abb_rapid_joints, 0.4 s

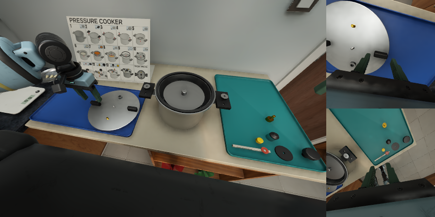R joints 147 61 -88 113 -64 110 78, 396 -304 269, 1 0 -100, -35 -94 0, 32. L joints 112 72 -84 113 90 -94 -139, 442 380 66, 0 0 -100, 1 100 0, 58. Torso joints 425. Base. Camera 177 13 424, 59 11 -80, 18 -98 0
T_ROB_R: MoveAbsJ [146.6,60.7,-88.5,113.0,-63.7,110.0,77.8], vmax, fine, tool0;
T_ROB_R: g_MoveTo 31.6;
T_ROB_L: MoveAbsJ [112.0,71.7,-84.0,112.9,90.5,-93.5,-139.2], vmax, fine, tool0;
T_ROB_L: g_MoveTo 58.1;
Set_torso [424.6];
Set_base [0.0,0.0,0.0];

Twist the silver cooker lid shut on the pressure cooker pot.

T_ROB_L: MoveAbsJ [111.7,71.7,-84.1,113.0,90.2,-93.2,-139.0], vmax, fine, tool0;
Set_base [-0.1,0.2,0.0];
